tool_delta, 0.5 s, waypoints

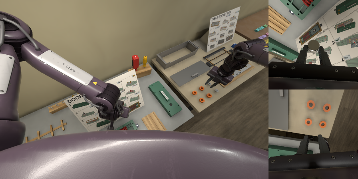R 488 590 373, 0 100 0, 71 1 -71, 26. L -68 583 206, 12 92 37, -95 0 31, 30. Base. Head 0 60. Camera 769, 0 87 50, 100 0 0

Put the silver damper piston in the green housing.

R499500500 L560454532529470548471 B500500500 E500500
